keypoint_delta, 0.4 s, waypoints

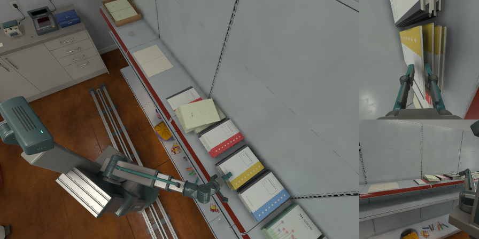R 302 1042 163, 74 48 47, -46 87 -16, 22. Base. Camera 1115, 1 89 46, 100 -1 0

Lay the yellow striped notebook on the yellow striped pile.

R485477493485540490480526486 B500500500
